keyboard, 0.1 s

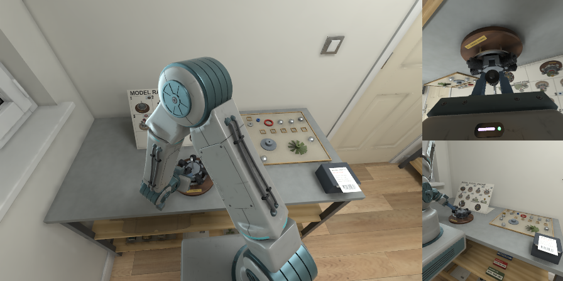R -102 659 409, 26 71 66, -92 -2 38, 28. Base. Head -5 48. Camera 768, 0 74 67, 100 0 0

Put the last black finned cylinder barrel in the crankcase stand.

> a1 f4 s1 q1 x28
